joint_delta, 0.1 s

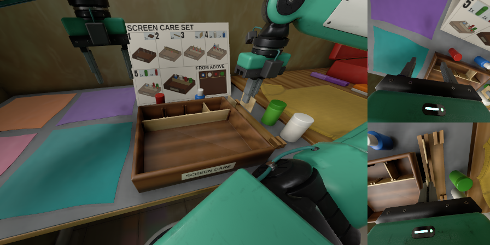R joints 34 120 3 129 135 -102 58, 277 -402 94, 0 0 -100, -38 -92 0, 3. L joints 125 2 -86 72 -57 105 -117, 504 -96 159, -1 0 -100, -22 -98 0, 66. Torso joints 258. Base. Head -36 40. Camera 122 -52 278, 62 -44 -65, -58 -81 0

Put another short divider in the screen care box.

R385550593482533556513497
